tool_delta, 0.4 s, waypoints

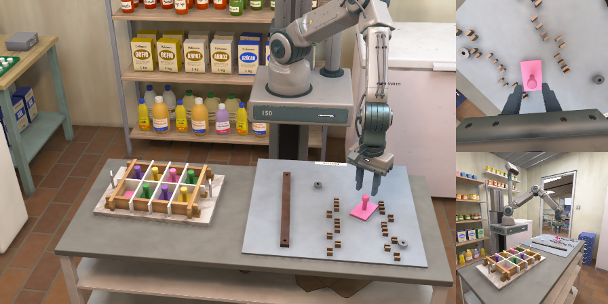R 357 918 1240, 0 100 0, -78 0 63, 35. Base. Camera 1009, -2 54 84, 100 3 0

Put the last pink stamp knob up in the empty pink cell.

R501500530500500500500 B500500500
